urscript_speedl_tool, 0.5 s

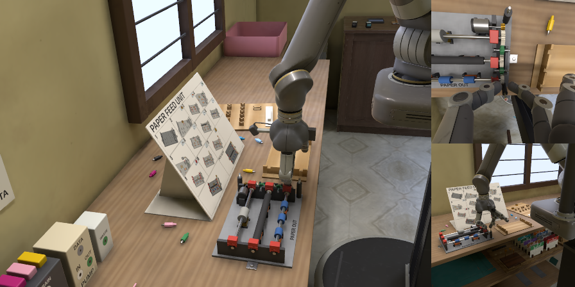R 162 608 957, 2 100 7, 29 -8 96, 11, tips 0 -15 172, 30 120 161, 0 20 178, -30 124 157. Base. Camera 686, -3 46 89, 100 6 0

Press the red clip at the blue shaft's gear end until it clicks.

speedl(in_tool([-0.001, 0.002, -0.017, -0.01, 0.00, -0.01]), a=5)
rq_move(203)
set_thumb([0.000, -0.017, 0.005])
set_index([0.000, 0.004, -0.005])
set_middle([0.000, 0.000, 0.000])
set_ring([0.000, 0.000, 0.000])
set_base([0.000, 0.000, 0.000])
